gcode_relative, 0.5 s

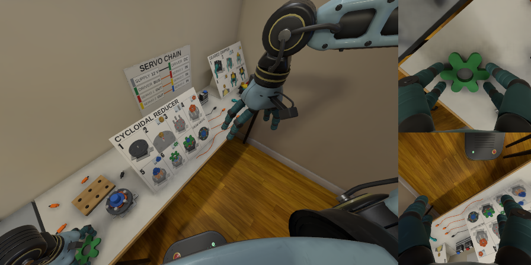R 344 -224 350, 0 0 -100, 0 100 0, 112, tips 19 -66 131, 19 66 131, -19 66 131, -19 -66 131. L 231 349 21, 0 0 -100, 100 -4 0, 65, tips 19 41 131, 19 -41 131, -19 -41 132, -19 41 131. Base. Camera 127 -20 629, 63 -17 -76, -26 -96 0

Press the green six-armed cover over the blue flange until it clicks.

T2 G91 G1 X-0.6 Y-0.4 Z-2.8 A-0.1 B0.2 C0.0 S57.7
T2 M100 (thumb) 0.0 -5.2 0.0
T2 M100 (index) 0.0 6.0 0.0
T2 M100 (middle) 0.0 5.5 -0.1
T2 M100 (ring) 0.0 -5.6 -0.4
